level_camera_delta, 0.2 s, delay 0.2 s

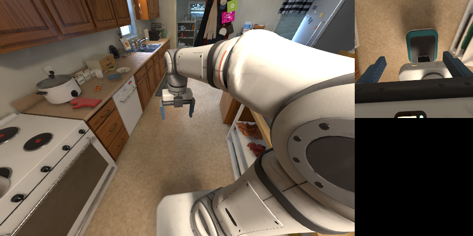R -1 344 390, 0 100 0, 99 0 12, 110. Base. Camera 731, 0 68 73, 100 0 0

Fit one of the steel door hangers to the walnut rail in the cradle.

R501500501 B571498445
